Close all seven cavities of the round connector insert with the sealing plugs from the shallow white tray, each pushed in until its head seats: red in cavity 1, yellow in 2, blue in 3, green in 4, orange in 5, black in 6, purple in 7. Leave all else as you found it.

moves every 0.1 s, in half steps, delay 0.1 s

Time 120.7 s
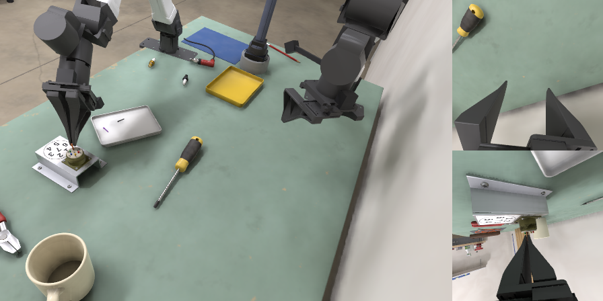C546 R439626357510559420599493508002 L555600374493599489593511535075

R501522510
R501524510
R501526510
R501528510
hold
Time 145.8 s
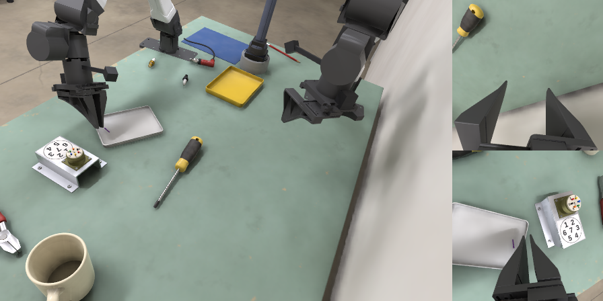C546 R445632382525590464437486423010 L555600374493599489593511535075

R503518524525510477500
R501512510513506488500
R500506503506502495500
hold
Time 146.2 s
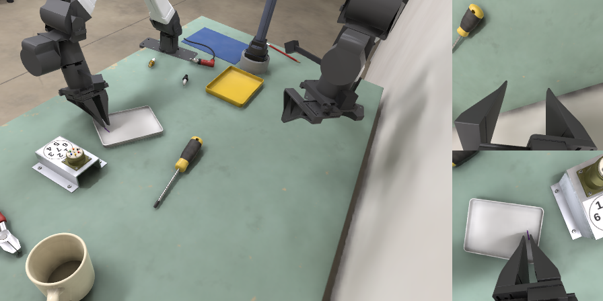C546 R446636389538590479432512428010 L555600374493599489593511535075

hold
R499502499
R499504499
R500508497501502499500
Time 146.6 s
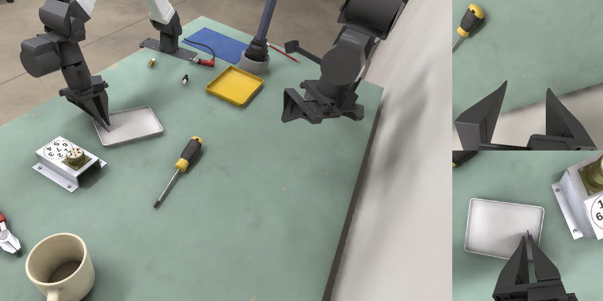C546 R446636389538590480432513428010 L555600374493599489593511535075

R502512496503502497500
R499514496
R500514497
R499512499
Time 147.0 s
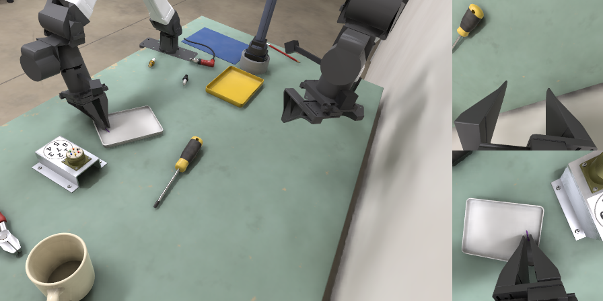C546 R447638388539590481432514428010 L555600374493599489593511535075

R500514500
hold
hold
hold
R501514504503500497503
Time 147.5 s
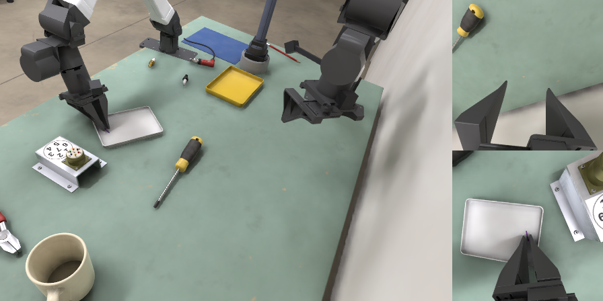C546 R446638388539590480432513428010 L555600374493599489593511535075

R501514504503500497503
R503514503503500500493
hold
hold
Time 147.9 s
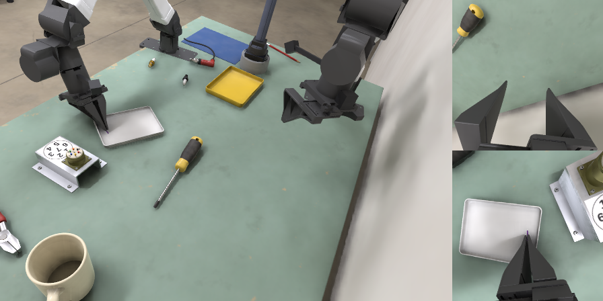C546 R446638387539590479432513428003 L555600374493599489593511535075

hold
R501514507
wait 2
R500496500500498500497
R495478494493494504500
R494464481479482513500
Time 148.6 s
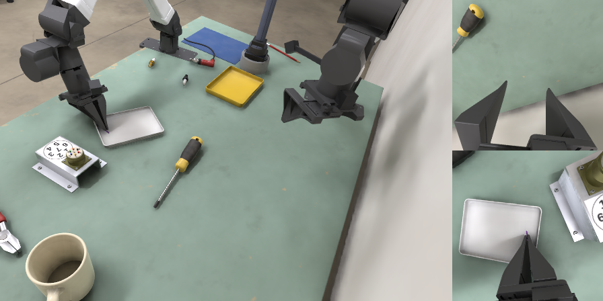C546 R446638387539589479432513428002 L555600374493599489593511535075

R492454470465470521506
R484446458448456532500
R482442449439444543500
R485444444434434553500
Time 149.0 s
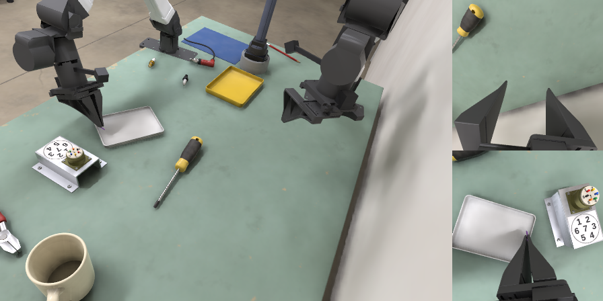C546 R445631383533588467447489416002 L555600374493599489593511534075

R489448443434428561500
R492454446436426570500
R492458443439426576500
R491462441441428581500
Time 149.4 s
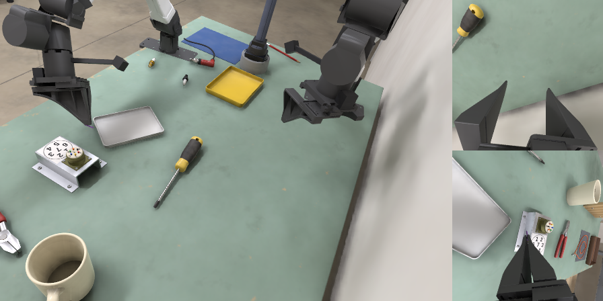C546 R442623372521579443503441419002 L555600374493599489593511535075

R489466443445430586500
R489472445448432592500
R492482448453438592500
R496496456462446584500
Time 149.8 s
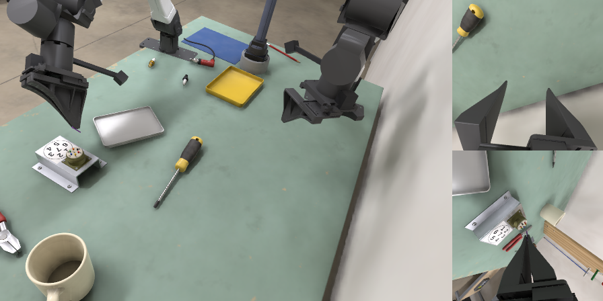C546 R440617361513563424571440462002 L555600374493599489593511535075

R497508463471454576500
R499520477481464560500
R501534489489476542500
R503542500497484524500
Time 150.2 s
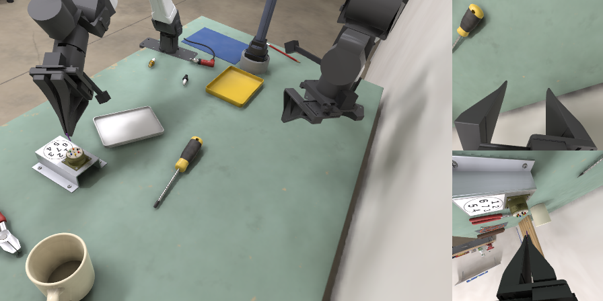C546 R439618354509551415598481499002 L555600374493599489593511535075

R504542507503490513500
R502530506
hold
hold
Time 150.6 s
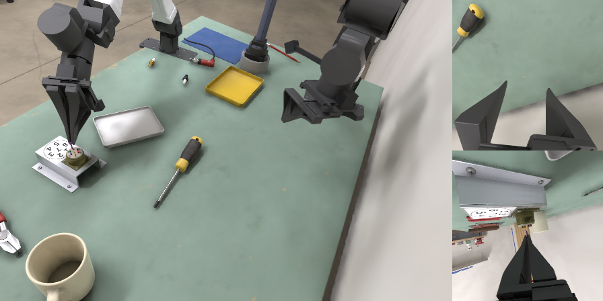C546 R440624355510552415599493507002 L555600374493599489593511535075

hold
R504510502499500499500
R507514502496500498500
R510514502
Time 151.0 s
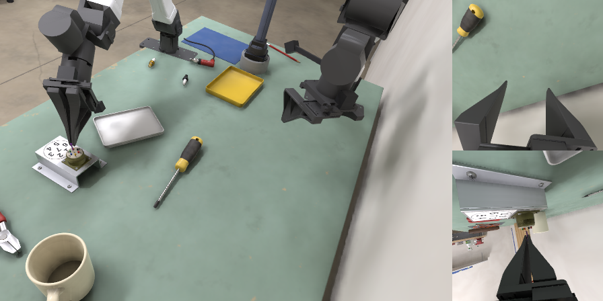C546 R440625355510551415599492507002 L555600374493599489593511535075

hold
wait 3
R500502500500502500500
R499502499
R500504500501502499500
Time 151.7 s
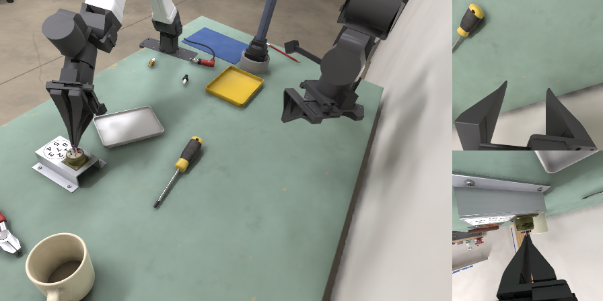C546 R440626355510550414599492507002 L555600374493599489593511535075

R504506502
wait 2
R500506500
R500506500500502500500
hold
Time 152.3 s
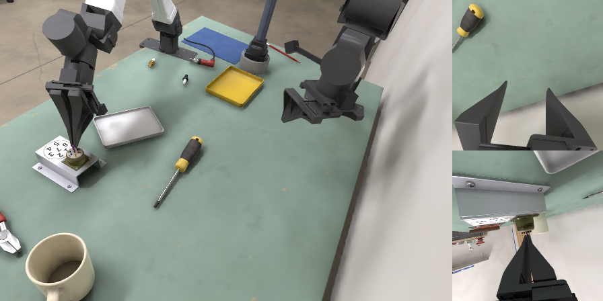C546 R440626355509551414599492506002 L555600374493599489593511535075

R500506500
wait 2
R501508501
R501514504
R501516504
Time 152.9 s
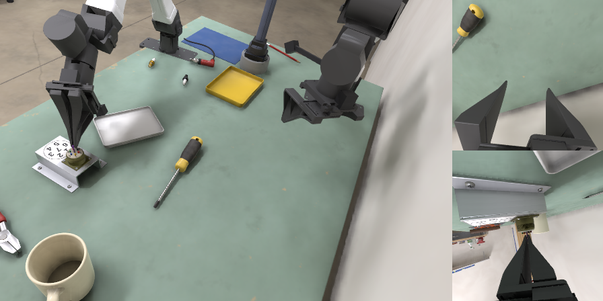C546 R440626355509550414600492505002 L555600374493599489593511535075

R504518504
hold
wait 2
R502516506
R502518506
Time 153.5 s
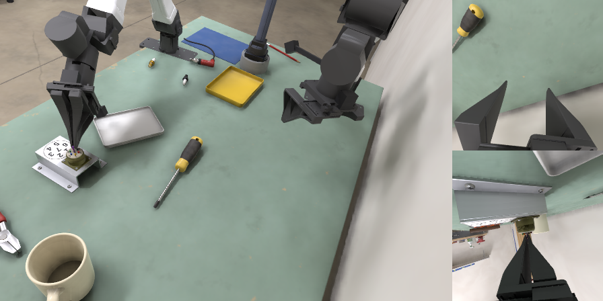C546 R440627355509549413600493506002 L555600374493599489593511535075

R501520507
hold
hold
R502520506504500499510
R502520506504500499507
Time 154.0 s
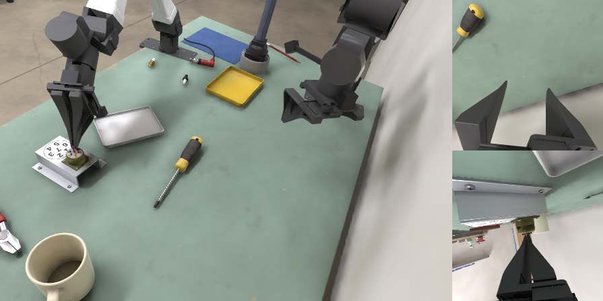C546 R440627355508549413600493506002 L555600374493599489593511535075

hold
hold
R498506504
R497482500503500500500
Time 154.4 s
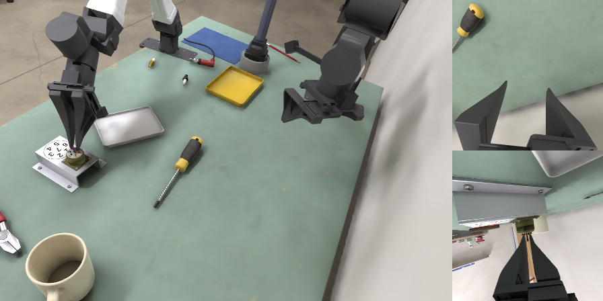C546 R440627354509548413600493506009 L555600374493599489593511535075

R499468496499504499500
R498468491495510491500
R494472490493520477500
R498472486490528461500
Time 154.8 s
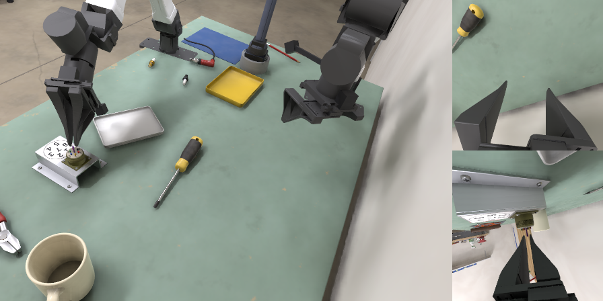C546 R439624354507549413599490503009 L555600374493599489593511535075

R497470484485538444497
R495476486483548430500
R495484488484552421497
R495490491484550418500
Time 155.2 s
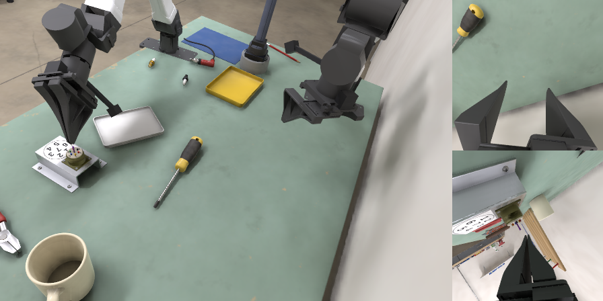C546 R439620351501540408587455482002 L555600374493599489593511535075

R496496493482546420500
R498506494484540421500
R500514497486536427500
R500520500487532434500
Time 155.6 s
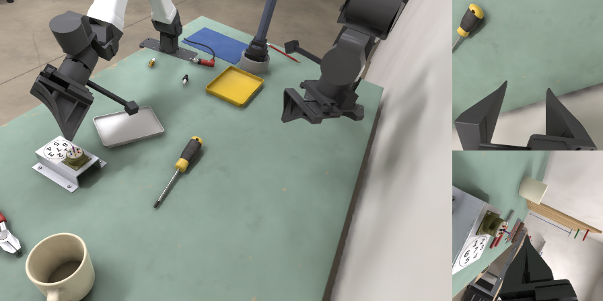C546 R439618350492531405542415468000 L555600374493599489593511535075

R494522502489526445500
R496522501493520458500
R503520500496514469500
R500520503500510479500
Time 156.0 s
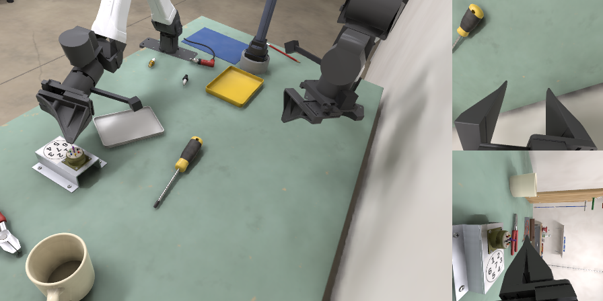C546 R439621350486529405501404471000 L555600374493599489593511535075

R501518504502506487500
hold
hold
hold
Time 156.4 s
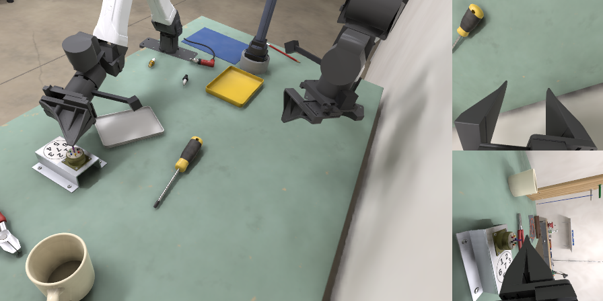C546 R439623350484530406490405471000 L555600374493599489593511535075

R506514500501498499500
R508522503500498497500
R510532505503498497500
R507538507507500499500
R505542509510500499500
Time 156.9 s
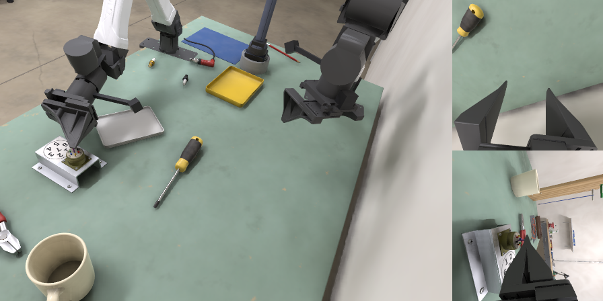C546 R439626351485530406489405471000 L555600374493599489593511535075

R505554512513500497500
R508564515516498497500
R510568518516498497500
R510574520519498497500
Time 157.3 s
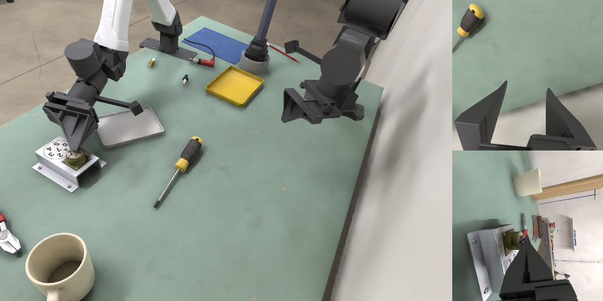C546 R439628351485531406489405470000 L555600374493599489593511535075

R511580522523498496500
R514584525526498496500
R511586528527500495500
hold
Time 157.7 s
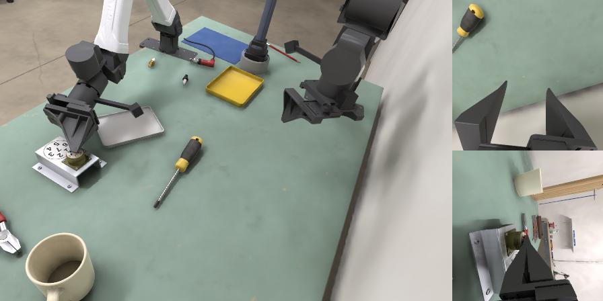C546 R439629351485531406490405471000 L555600374493599489593511535075

R510584529
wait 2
R505532514514500498500
R500478503503500500519
R503440503501500499500
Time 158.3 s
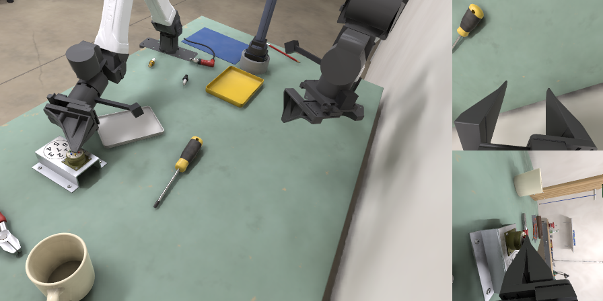C546 R439628351485530406490405472000 L555600374493599489593511535075

R504412504503500500540
R505396512501500501540
R502390517499500501534
R506410519
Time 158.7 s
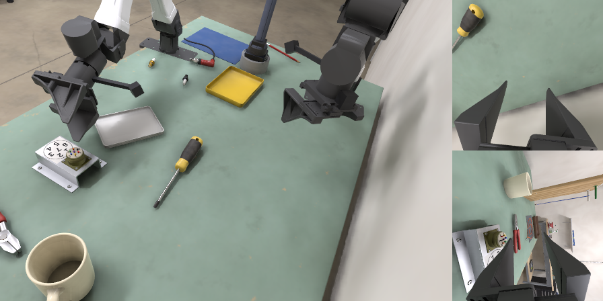C546 R439613353484531406489405470070 L555600374493599489593511535075

R505436517
R504466510
hold
R497492503
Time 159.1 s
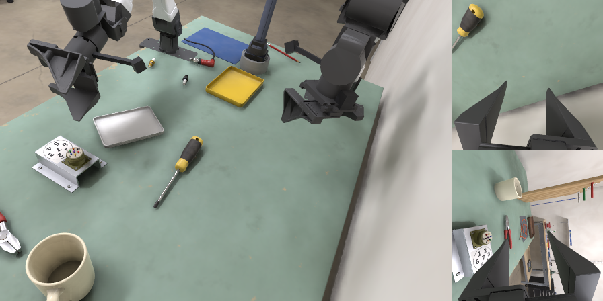C546 R441603356485531406489405470075 L555600374493599489593511535075

hold
hold
hold
hold
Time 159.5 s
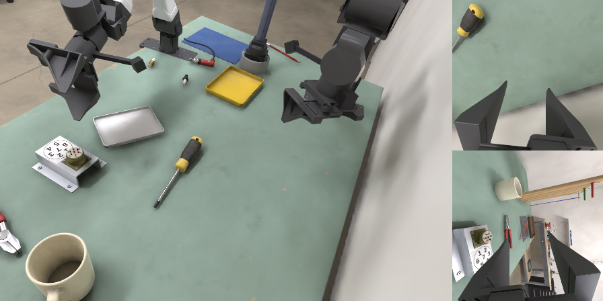C546 R440603356485531406489405470075 L555600374493599489593511535075

hold
hold
hold
hold
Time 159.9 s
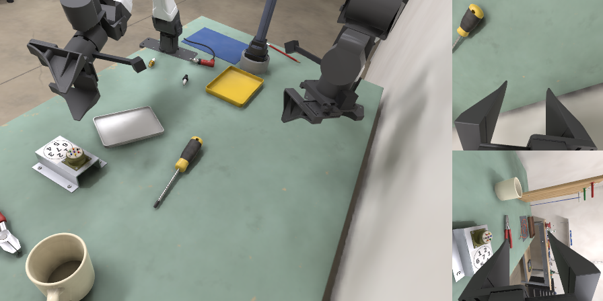C546 R440603356485531406489405470075 L555600374493599489593511535075

done
